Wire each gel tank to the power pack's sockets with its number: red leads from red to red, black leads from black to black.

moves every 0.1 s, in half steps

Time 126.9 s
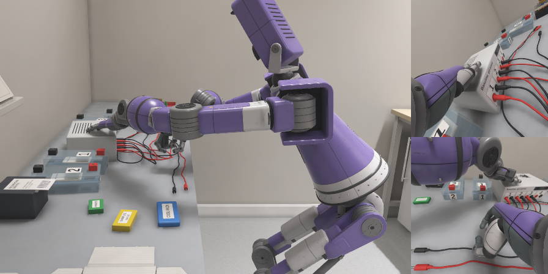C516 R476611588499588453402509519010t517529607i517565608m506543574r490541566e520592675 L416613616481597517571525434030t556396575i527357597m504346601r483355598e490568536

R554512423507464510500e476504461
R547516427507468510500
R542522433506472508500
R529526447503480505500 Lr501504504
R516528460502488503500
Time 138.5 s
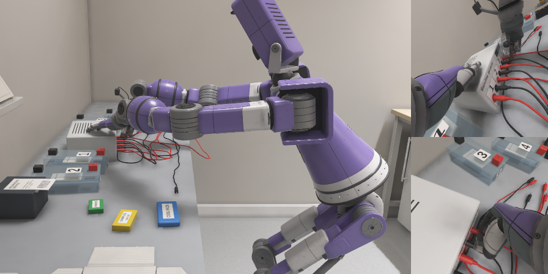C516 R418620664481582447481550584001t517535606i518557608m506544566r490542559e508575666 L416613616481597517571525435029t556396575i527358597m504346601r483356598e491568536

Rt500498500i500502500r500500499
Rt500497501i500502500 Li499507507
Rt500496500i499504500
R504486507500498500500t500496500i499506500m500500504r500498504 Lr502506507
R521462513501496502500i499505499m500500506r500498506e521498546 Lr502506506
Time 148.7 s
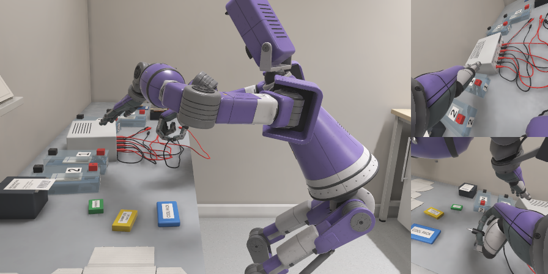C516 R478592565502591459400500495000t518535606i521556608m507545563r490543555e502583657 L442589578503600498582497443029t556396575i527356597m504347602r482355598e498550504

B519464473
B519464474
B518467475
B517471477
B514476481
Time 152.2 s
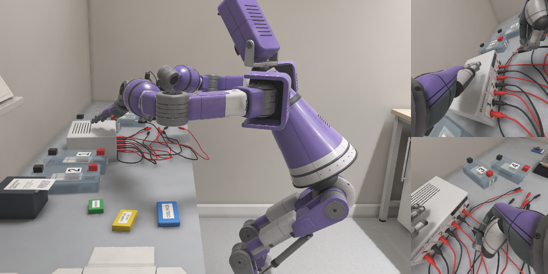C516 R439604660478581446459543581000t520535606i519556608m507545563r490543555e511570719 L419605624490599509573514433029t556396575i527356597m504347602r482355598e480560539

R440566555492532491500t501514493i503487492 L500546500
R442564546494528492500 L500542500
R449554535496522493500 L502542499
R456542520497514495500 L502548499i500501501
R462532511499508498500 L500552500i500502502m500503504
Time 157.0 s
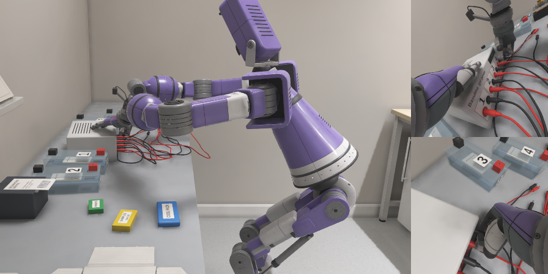C516 R415620670482582446480551584000t515536606i518556608m507545563r490543555e500572697 L418613626481597516571525434030t556396575i527357597m504346601r482356598e482566537

R493500497t504513493i503486491
R498500497t503508495i502490494 Lm502523520
R501502497t503506497i502492496 Li500507507r501506507
R502502499t502505497i502493496
Rt501504498i501494497m500500501
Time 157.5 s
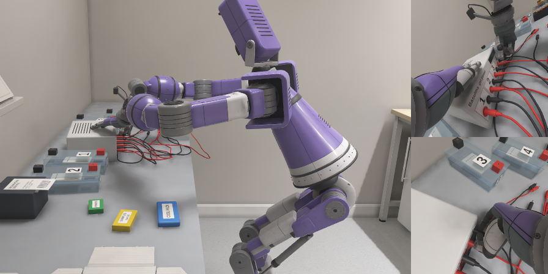C516 R415620670481582446480551584000t517536606i519556609m507545562r490544555e501572699 L418613625481597517571525434030t556396575i527357597m505346601r483355598e482566537

Rt500503498i500495497r500499501 Li500507507
Rt499503499m500499502r500499502 Lm501524520r500508507
R499504498t499502499m500499503r500498503
Ri501496498m500499504r500499503 Lr500507506
L506542494i499507506r500506506
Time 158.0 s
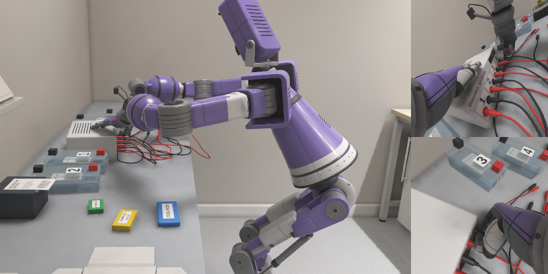C516 R416620670482582446479551584000t517535606i518557609m507544565r490542558e501572700 L418613625481597517571526434029t556396575i527357597m505346601r483356598e482566537

Rm500500503r500499502 L505526497i499506506m500524520r500506506
Rr500499502 L502502499485500481500r500507507e486478519
Rt500502499m500500502 L502474499494500492500r500506506
L506450498502500503500
Rr500500501 L513436498502500503500i500497497m501519513r500496496
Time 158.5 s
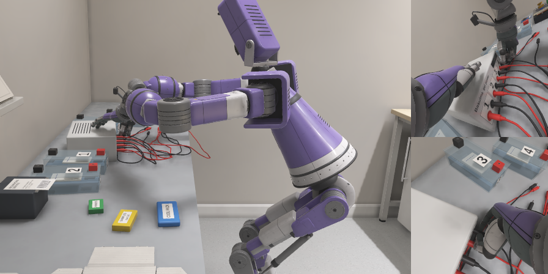C516 R415620670482582446480551584001t517535606i519556608m507544568r490541561e501572700 L418608626482597516571525434020t556396575i526363603m504360614r483362604e482563536

L514436500500500500500i501494494m501500500r500494494
Rm500500501 L510460501m500484489r500494494
Li500497497m499480485
Rr500500501 Li500499499m499485488
Lm500493493r500499499
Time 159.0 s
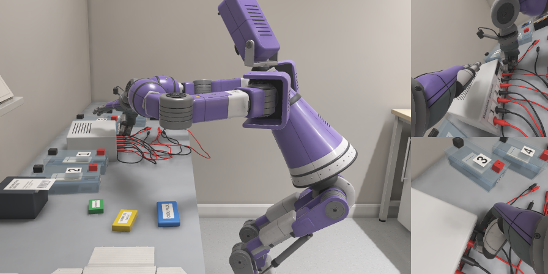C516 R416620670482582446480551584001t517535606i519557608m507544569r490541562e501572700 L421598626480597517571526434027t556396575i527357597m504352608r482356598e483560535

Lm500495494
Lt510508504i498505505m500502501r500501501
Lt523533520i494515515m499545521r501520515
Lt514563538i490524520m500592507r504572519
Lt481586546i491531521m502598470r507599486
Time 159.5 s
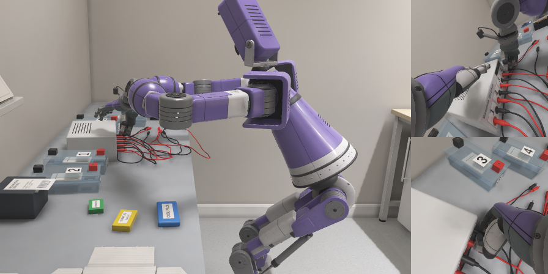C516 R416620670482582446480551584001t517535606i519557608m507544569r490541562e501572700 L421598626481597517571526434027t576424592i521369610m504394625r484380614e483560535

Lt441587531i494524513m502563450r506579456
Lt445559513i498515507r504536450
Lt465530500
Lt489512497m500500496
Rt500502500i500498499 L502500506502500499500t495498500i500503501
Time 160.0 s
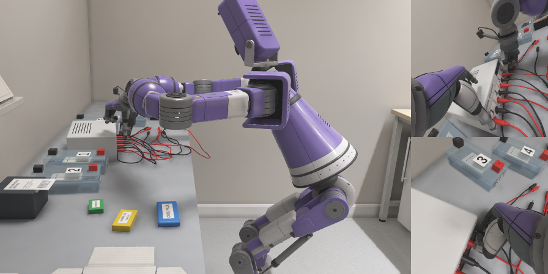C516 R416620670482582446480551584001t517535606i519557608m507544569r490541562e501572700 L421598626481597517571526434069t518510624i516395624m506457575r490460567e483560535

Rt500501500i500499500 L504496531503496493500t497490500i500509501r500500499e484492523
Rt500499500i500501500e498494501 L509492559505490487500t498488501i500512501e471490543
Rt500498500i500501500 L513490583509486482500t499489499i499512499e463492563
Rt500497500i500502500 L516492595512484478500t500490493i500511491e463498571
R499502498t500497500i500502500 L518498601513484477500t500488486i500513484e462500583
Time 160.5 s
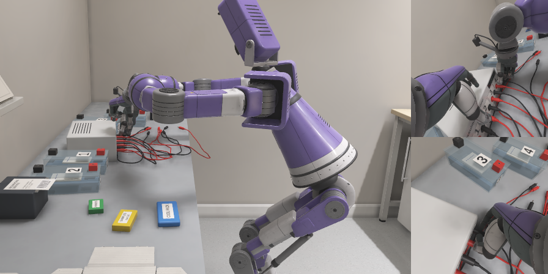C516 R416621670482582446480551584003t517533606i519558609m507544569r490541562e501571700 L424596642491597522579520442046t515495623i515412623m506456574r490460566e476559547

R499496503t500494501i499507499m500500501 L517502600513482477500t501489484i501511484e468504582
R509470520498496501500t500497500m500500503r500500502 L516506603513482477500t501491488i501510490e473506586
R520446540499490503500m500500503r500499503 L517512600513484477500t501489494i501510497e477510588
R526438550503478508500m500500503 L516516595512484478500t500490498i501510500e484512583
R531448549502470511500 L515520586510484479500t501489499i501505500e491518576
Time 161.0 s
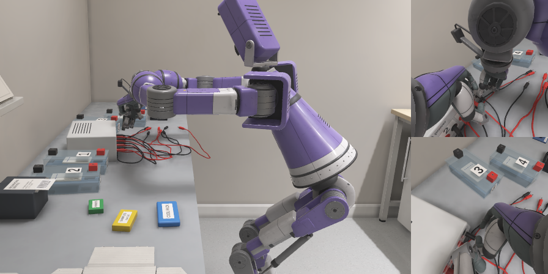C516 R419612676484582445472550582011t517529606i518565608m507544573r490540565e505569709 L429598668508594532590507457020t517478607i517430608m506456574r490460566e470560569

R534452547502464513500r500500501 L512522571510488483500i501505500e494516567
R536456539502462513500m500500501 L513530559508492487500t500503499i500501500m500500499
R536458536502462513500t503494502 L510524537t499507500i499499503m501500500
R537462545503462512500t504495502 L506512513501500497500t500501500i499498502
R541472547503462512500i500499500 Lm500500501
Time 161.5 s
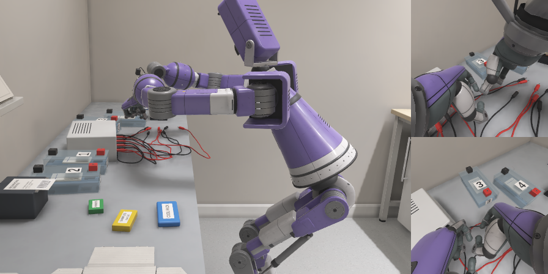C516 R429601689493582443441542568011t518529607i518565608m507544574r490540566e517568726 L432602681515591538593500464016t517477606i517434607m507456574r490460566e469564580

R542476549503464512500t499500500
R544480550502464511500 Lt500498500i500501500
R544480550501462512500 Lt500495498i501507497m500500498r500500498
R544484550502462513500t500501500 Lt500498500i500502500m500500499r501500500
R544486550502464513500e553494536 Lt500497499i500503499r500500499
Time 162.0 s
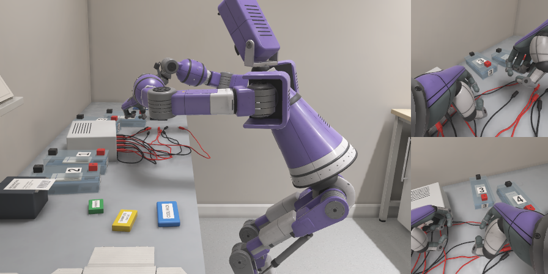C516 R441596702503583445417533545010t517529607i518565608m507544574r490540566e531568738 L432602680515591538593500463008t517470605i518437606m506456573r490460565e469564580

R545486552503464512500e550494531 Lt501493498i501505498m500500497r500500498
R546484551503462512500 Lt500501501i500499501m500500501r500500501
R546486551503462512500 Lt500502501
R546488551501462512500 Lr500500502
R545490549501462512500
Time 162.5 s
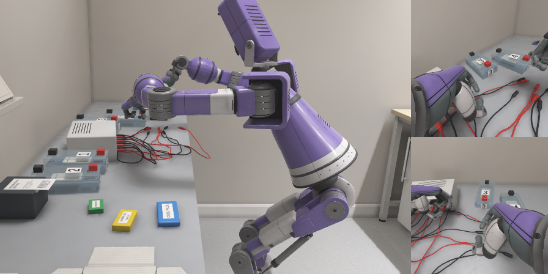C516 R454592715511585449403521515010t517529607i518565608m507544574r490540566e543568744 L432602680515591538593500463009t517470606i518436608m506457574r490460566e469564580

R546490551503462512500
R546488551503464512500
R546486551503462512500
R546488551503462512500
R546488551503462512500
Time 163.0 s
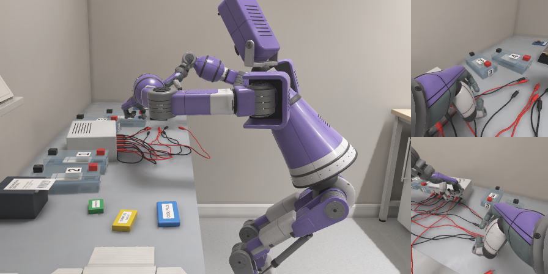C516 R466589728517588456402510482010t517529607i518565608m507544574r490540566e551568747 L431602680515591538593500463009t517471606i518436608m506457574r490460566e469564580

R546486551502462513500
R545486549502464513500
R544484547502466511500e507484503
R540486541503472508500
R525490526503482505500
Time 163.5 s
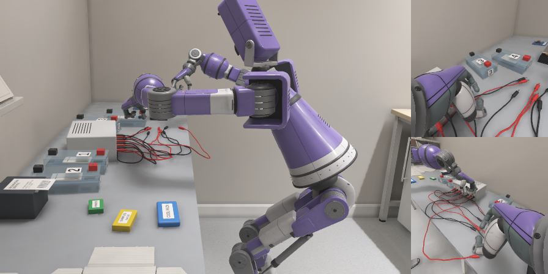C516 R477586740520591463411501455010t517529607i518565608m507544574r490540566e554565748 L431602680515591538593500463009t517471606i518436608m506457574r490460566e469564580

R509496510501494502500
hold
hold
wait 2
R502500499
hold
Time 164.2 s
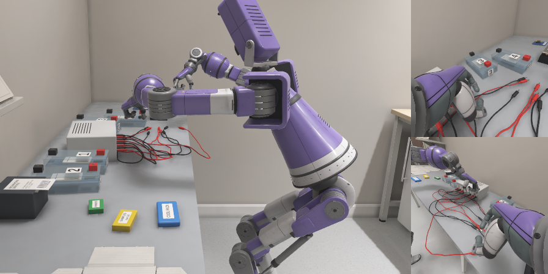C516 R479585742520591464413500451010t517529607i518565608m507544574r490540566e554565748 L431602680515591538593500463009t517471606i518436608m506457574r490460566e469564580

hold
hold
B500499500
R502500499 B502495500
B504488500
B507481500
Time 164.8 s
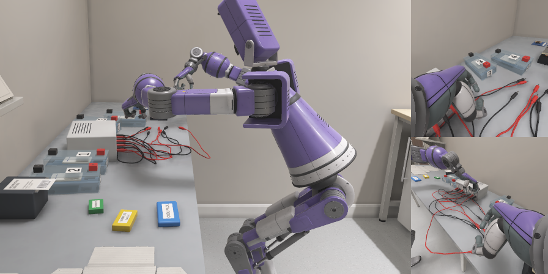C516 R480585745520591464413500451010t517529607i518565608m507544574r490540566e554565750 L431602683515591538593500463009t517471606i518436608m506457574r490460566e469564582

B509474500
B510470501
R499500503 B511466501
B512465501
B512465500
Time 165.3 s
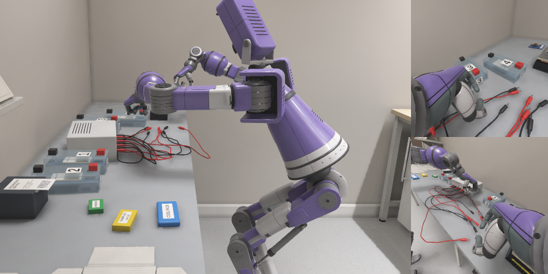C516 R478585761520591464413500451010t517529607i518565608m507544574r490540566e553565767 L430602699515591538593500464009t517471606i518436608m506457574r490460566e468564599

B511467500
B511469500
B509473500
B508478500
B505484501
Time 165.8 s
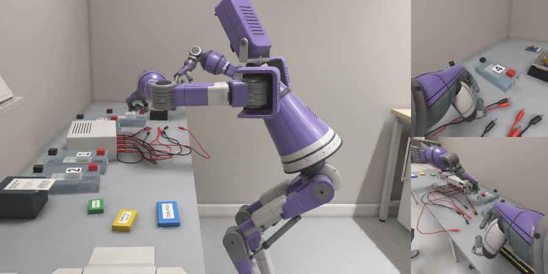C516 R477585778520591464413500451010t517529607i518565608m507544574r490540566e552565783 L429602716515591538593500464009t517471606i518436608m506457574r490460566e467564615

B503491501
hold
hold
hold
hold
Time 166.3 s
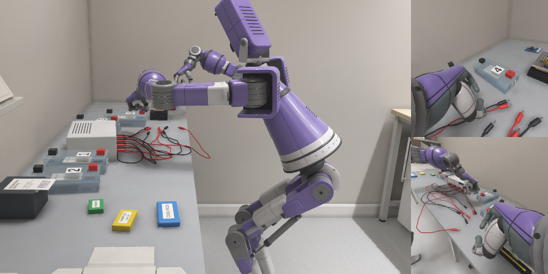C516 R477585779520591464413500451010t517529607i518565608m507544574r490540566e551565785 L429602717515591538593500464009t517471606i518436608m506457574r490460566e467564617

hold
L501526502
L501550504
L502564513
L505560521
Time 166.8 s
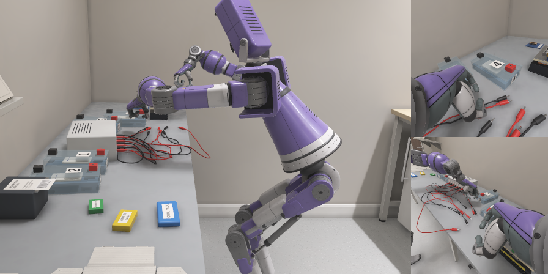C516 R477585779520591464413500451010t517529607i518565608m507544574r490540566e551565786 L429612719515591538593500464009t517471606i518436608m506457574r490460566e468568618

L507548529
L506534527
L502516518
hold
hold
hold
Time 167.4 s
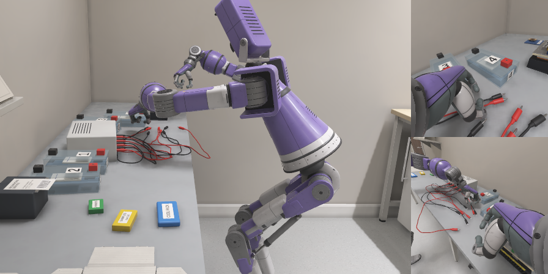C516 R477585779520591464413500451010t517529607i518565608m507544574r490540566e551565786 L430618723515591538593500464009t517471606i518436608m506457574r490460566e469573623

hold
L502504525501486504500e502496528
L504512548501474509500
L508524558499470510500
L506534549501472509500
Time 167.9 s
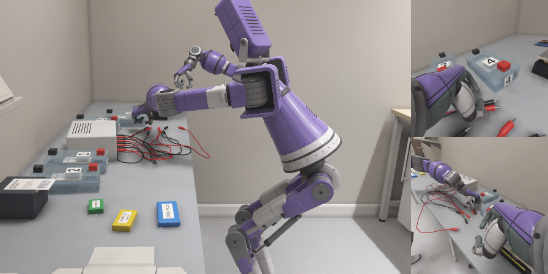C516 R477585780520591464413500451010t517529607i518565608m507544574r490540566e551565786 L431621733504592540598505480009t517471606i518436608m506457574r490460566e470574632

L504534531502482506500
L502528513
L502518503
hold
Lt500501501
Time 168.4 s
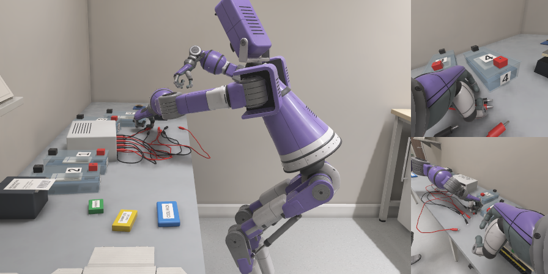C516 R477585779520591464413500451010t517529607i518565608m507544574r490540566e551565786 L431626735500591541599507485008t518470605i518436608m506457574r490460566e472578638

hold
Lt500502502
L500504500
L502506499
L506506498t500503502
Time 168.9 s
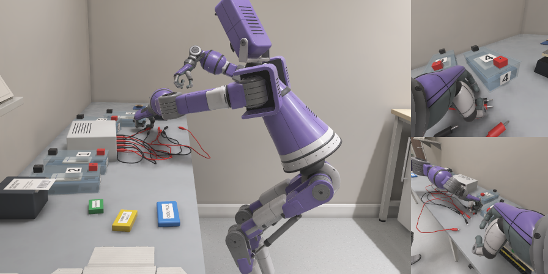C516 R477585779520591464413500451010t517529607i518565608m507544574r490540566e551565786 L431626735500591541599507485008t518469605i518436608m506457574r490460566e472578638

L511506495
L514506493
L516506492t499504503
L517506493t498505503
L514508493
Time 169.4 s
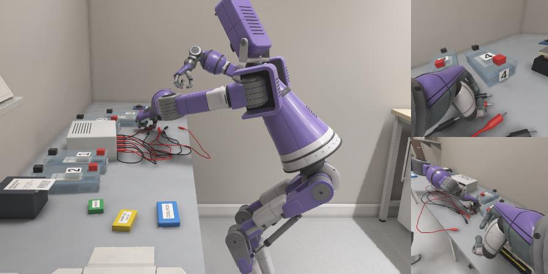C516 R477585779520591464413500451010t517529607i518565608m507544574r490540566e551565786 L435626734500591541599507485009t518470606i518436608m506457574r490460566e472578636

L512504492t498505503e496494491
L500492486498500497500t498504503
L487478477498500494500
L480476470499502491500t499501501
L480482470498502489500t501498498
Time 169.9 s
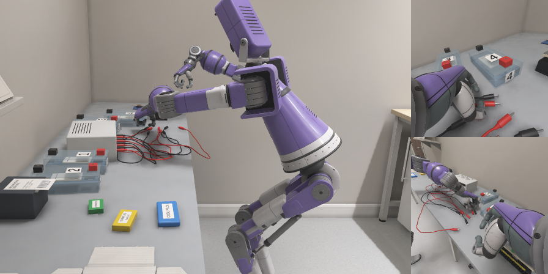C516 R477585779520591464413500451010t517529607i518565608m507544574r490540566e551565786 L433622728504591540599502485013t517474609i518436608m506457574r490460566e470575631

L488490482t501497498
Lt501497498
hold
hold
L499500520500498493500
L498502540499498488500
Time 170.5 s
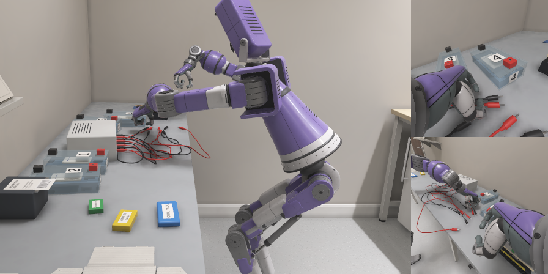C516 R477585779520591464413500451010t517529607i518565608m507544574r490540566e551565786 L432621728508592540599498485009t518471607i518436608m506457574r490460566e470574631

L497514543499498488500
L498530530499498491500
L500532517
L500526507
L499514503500500500500
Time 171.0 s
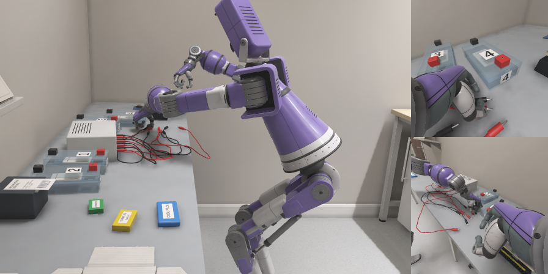C516 R477585779520591464413500451010t517529607i518565608m507544574r490540566e551565786 L432626735513591539599491486009t518471607i518436608m506457574r490460566e473577640

hold
L493506497
L489508495
L486508493
L484508494t498501501
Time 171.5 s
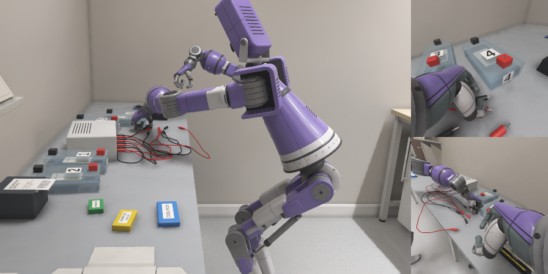C516 R477585779520591464413500451010t517529607i518565608m507544574r490540566e551565786 L431627735514591539599491486009t519470606i518436608m506457574r490460566e473577641

L484508494t497501501e498496501
L484506494
L484506494
L484506494t497500500
L484506494t497500500
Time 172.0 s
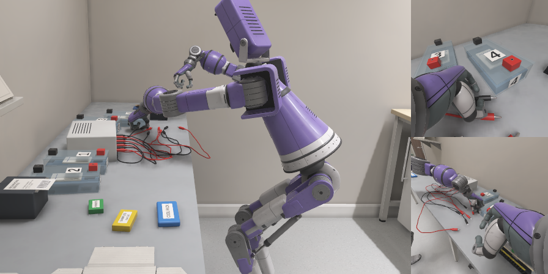C516 R477585779520591464413500451010t517529607i518565608m507544574r490540566e551565786 L427628734514591539599491486010t518471607i518436608m506457574r490460566e473576641

L484506494
L484506494
L487504495
Lt501500500
L496502498t502500500i499498501
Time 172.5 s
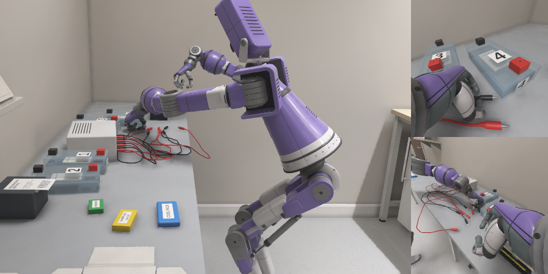C516 R477585779520591464413500451010t517529607i518565608m507544574r490540566e551565786 L423628733514591539599491486009t515471607i518437607m506457574r490460566e473576642

hold
Li499497501
hold
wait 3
Li499497501
hold
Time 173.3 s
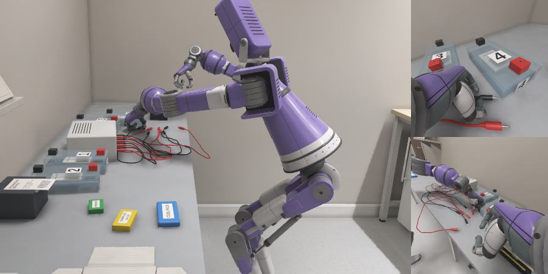C516 R477585779520591464413500451010t517529607i518565608m507544574r490540566e551565786 L423628733513591539599491486010t517471607i518436607m506457574r490460566e473576642

L499500498
hold
hold
L499486496i499499501
L499468488
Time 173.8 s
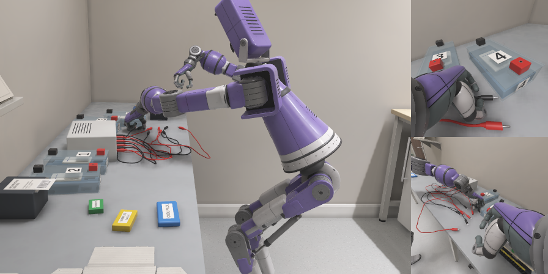C516 R477585779520591464413500451010t517529607i518565608m507544574r490540566e551565786 L423628732513591539599491486011t517471607i517433608m506457574r490460566e473576641

L499454477i500501500
L500458464i500502499
L499466462
L500476468e490484463
L499486481i500501500
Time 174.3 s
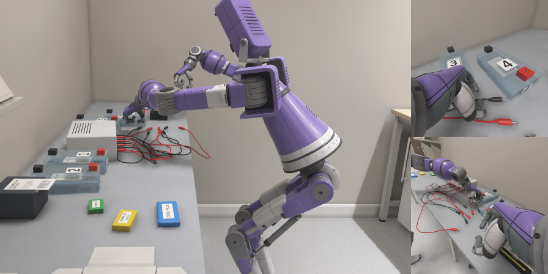C516 R477585779520591464413500451010t517529607i518565608m507544574r490540566e551565786 L422618724513591539599492486011t517471607i517434608m506457574r490460566e469572632

L500496493
hold
hold
L508512526501498504500
L513526552501496509500
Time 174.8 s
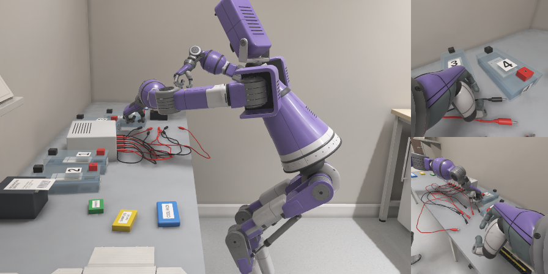C516 R477585779520591464413500451010t517529607i518565608m507544574r490540566e551565786 L423618725512591539599492487010t517471607i517435608m506457574r490460566e469571632

L515540558501496512500
L511546548501496512500
L507542529
L503536512502498503500
L499520503
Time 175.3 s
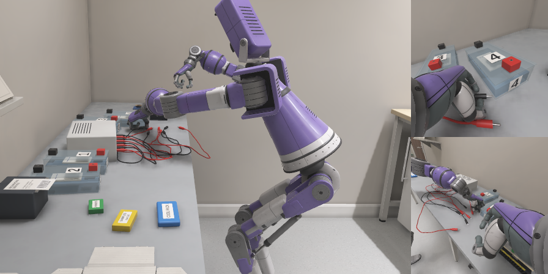C516 R477585779520591464413500451010t517529607i518565608m507544574r490540566e551565786 L425628735505591540599500489010t517471607i517435608m506457574r490460566e473577642

hold
hold
hold
Lt500496500i501505500
L500504500499500498500
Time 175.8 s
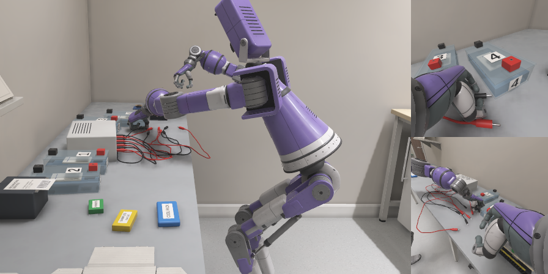C516 R477585779520591464413500451010t517529607i518565608m507544574r490540566e551565786 L425629735504591541599500490007t518470606i518437608m506457574r490460566e474578642

Lt500496500
Li500505500
Lt500503500i500505500
hold
Lt500498499i500502499
